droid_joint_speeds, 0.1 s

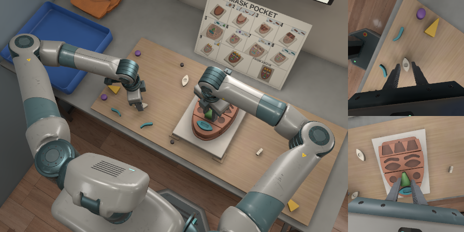R joints 81 18 -84 109 -97 96 109, 515 -4 122, 0 0 -100, -31 -95 1, 34. L joints 87 59 -105 130 77 -78 20, 449 292 47, 0 0 -100, 79 62 0, 40. Torso joints 695. Base. Camera 66 -211 1264, 30 26 -92, 51 -86 -8

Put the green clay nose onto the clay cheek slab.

[-0.03, 0.00, -0.02, -0.01, -0.04, -0.02, -0.01, 0.78, -0.05, -0.02, -0.02, -0.04, -0.04, 0.04, -0.07, 0.69, 0.000, 0.000, 0.000, 0.00]
